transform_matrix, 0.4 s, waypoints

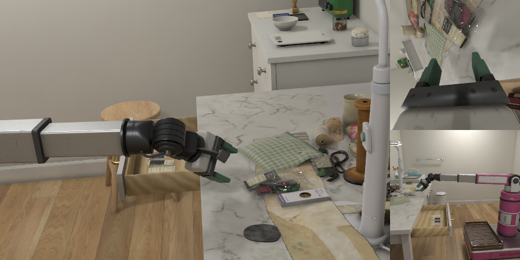R 948 -98 174, 69 37 -62, -33 -61 -72, 66. Camera 907 -1553 856, -2 93 -37, 100 -1 -8
matrix: 0.647 -0.326 0.689 0.948 -0.700 -0.613 0.368 -0.098 0.302 -0.720 -0.624 0.174; gripper: 0.066

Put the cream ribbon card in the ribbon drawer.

matrix: 0.889 -0.183 0.419 0.945 -0.328 -0.894 0.306 -0.096 0.319 -0.410 -0.855 0.158; gripper: 0.057
